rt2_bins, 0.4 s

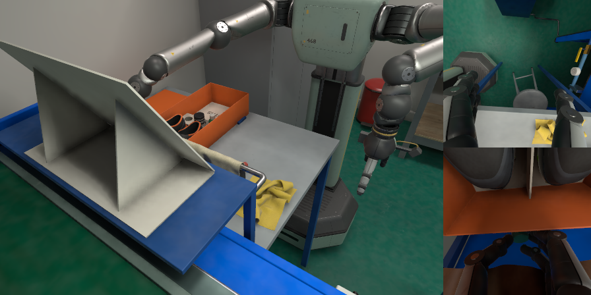R 854 -372 92, 47 -2 -88, 1 100 -2, 24, tips 0 -15 143, 23 11 145, 0 27 148, -23 11 144. L 521 313 95, 0 -1 -100, 100 1 0, 126, tips 0 76 145, 23 -74 147, 0 -74 147, -23 -74 147. Base. Camera 1274 372 711, -62 -49 -61, -59 80 -5

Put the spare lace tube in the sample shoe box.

0 124 128 136 128 128 128 236 128 128 128 128 128 128 128 128 128 128 128 128 128 128 128 128 128 128 0 128 128 128 128 128 128 128 128 128 128 128 128 128 128 128
